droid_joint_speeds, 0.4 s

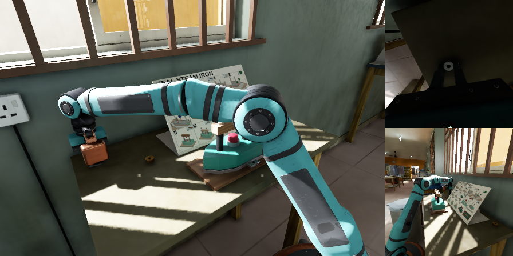R joints -48 27 68 0 85 -140, 633 645 13, 0 0 -100, 15 -99 0, 22. Camera -101 584 448, 82 -37 -44, -43 -90 -5

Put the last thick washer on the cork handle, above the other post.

[0.03, -0.17, 0.02, 0.00, 0.15, -0.03, 0.84]
